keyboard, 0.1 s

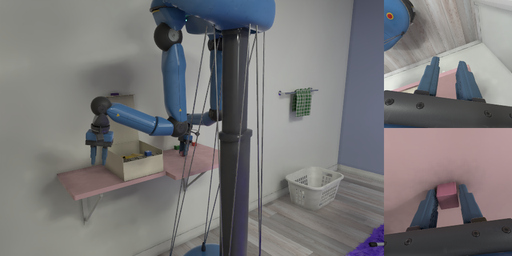R -65 532 1732, -15 98 -12, 61 0 -79, 37. L -374 345 1028, -16 98 10, -98 -15 -13, 30. Base. Camera 556, 0 21 98, 100 1 0

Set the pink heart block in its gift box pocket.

R> z7
